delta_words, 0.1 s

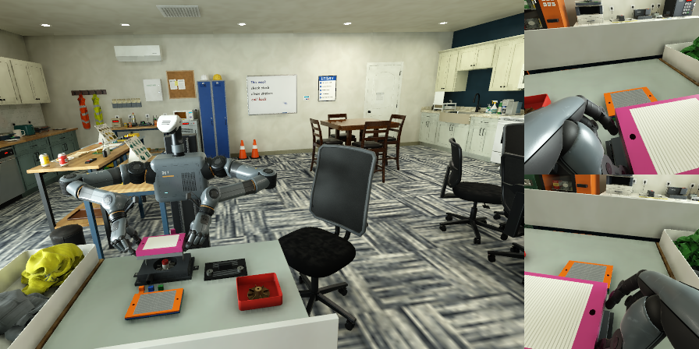R -519 572 963, 50 86 7, -5 10 -99, 25, tips 14 19 124, 26 77 125, 6 44 71, -13 40 63. L -320 575 988, -52 85 -6, -25 -9 96, 27, tips 17 -16 124, 26 -76 125, 6 -44 75, -13 -40 67. Base. Camera 1491, -1 28 96, 100 4 0

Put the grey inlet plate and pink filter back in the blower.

R right 7 down 3 away 3 ccw 1 tipright 1t502499500i500497500m500500501r500500500 L left 6 down 4 away 1 cw 1 tipleft 1 open 1t503501500i500499500m500500500r500500500
